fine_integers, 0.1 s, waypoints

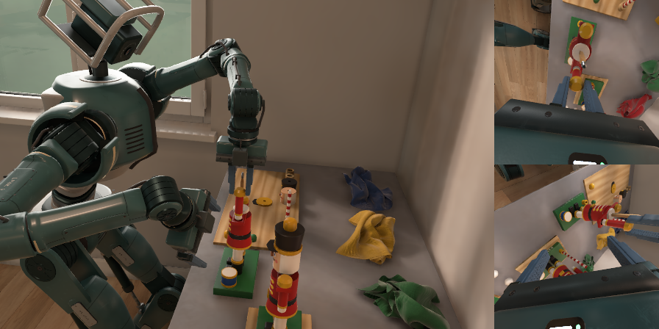R 356 -284 979, 26 63 -73, 10 73 67, 110. L 403 -130 1013, 0 -1 -100, 100 -1 0, 27. Base. Camera 500 -1062 1501, -8 91 -41, 99 11 5
35633,-28365,97855,2743,27232,10410,11000,40322,-12956,101283,22303,22044,-109,2670,0,0,0

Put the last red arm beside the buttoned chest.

35647,-28323,97792,2675,27304,10255,11000,40307,-12943,100453,22200,22087,-101,1856,52,-31,-5
